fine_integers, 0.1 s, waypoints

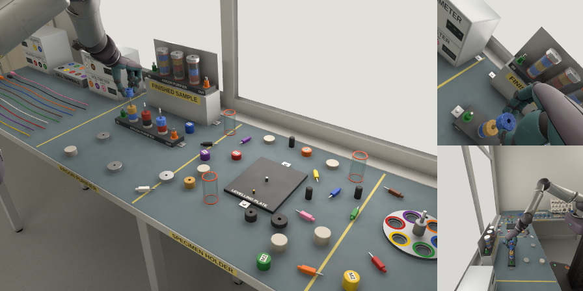R 587 291 134, 0 0 -100, 93 37 0, 22, tips 15 27 124, 24 64 125, 6 64 125, -10 43 56, -22 41 50. Base. Camera 103 -806 665, 51 66 -55, 78 -63 -4
58705,29065,13359,17621,25955,2,2214,1528,2692,12413,2370,6421,12524,601,6392,12503,-1004,4258,5591,-2170,4140,5041,0,0,0

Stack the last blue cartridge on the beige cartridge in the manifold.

58770,28984,12706,17628,25952,-3,761,1616,4043,12108,2225,5552,12250,565,5884,12313,-958,4133,5685,-2135,4139,5038,-41,-45,0
